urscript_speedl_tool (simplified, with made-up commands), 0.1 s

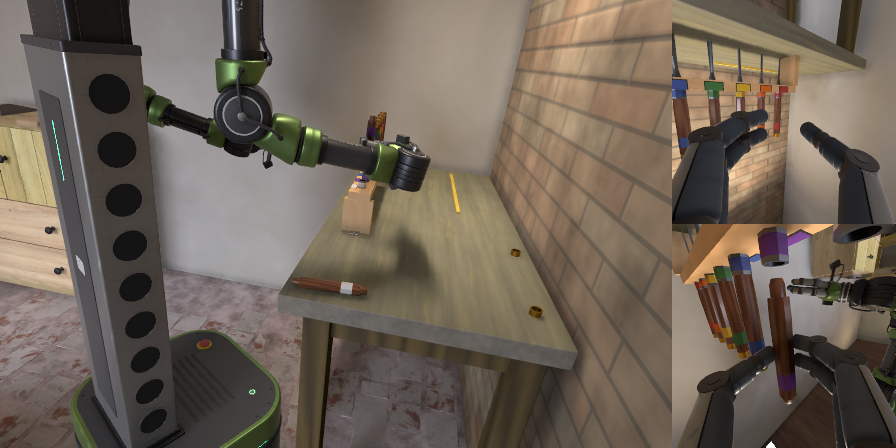R 107 213 1034, -54 0 84, -84 0 -54, 15, tips 0 -16 144, 12 16 146, -12 16 145. L -66 280 1237, 90 19 39, -39 -4 92, 35, tips 0 27 146, 12 -26 146, -12 -25 147. Base. Camera 1181, 3 39 92, 100 -8 0

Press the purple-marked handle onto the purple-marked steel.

right: speedl(in_tool([0.045, 0.001, -0.001, 0.00, 0.00, 0.00]), a=5)
right: rq_move(254)
right: set_thumb([0.000, 0.000, 0.000])
right: set_index([0.000, 0.000, 0.000])
right: set_middle([0.000, 0.000, 0.000])
left: speedl(in_tool([0.000, 0.000, 0.000, 0.00, 0.00, 0.00]), a=5)
left: rq_move(183)
left: set_thumb([0.000, 0.000, 0.000])
left: set_index([0.000, 0.000, 0.000])
left: set_middle([0.000, 0.000, 0.000])
set_base([0.000, 0.000, 0.00])
